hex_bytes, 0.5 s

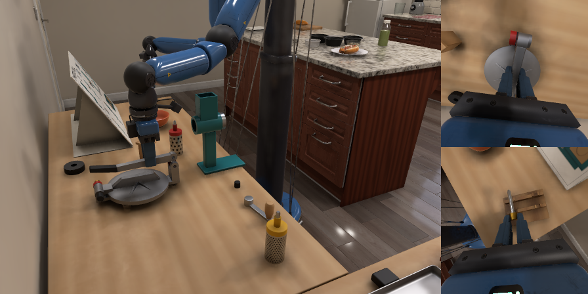R -325 471 1516, 1 82 -57, -100 0 -2, 15. L -192 440 803, 0 100 0, 38 0 -92, 15. Base. Camera 532, 0 45 89, 100 1 0

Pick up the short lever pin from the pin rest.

800800800800800800FFF7FF8128E0800800800FFF800800800
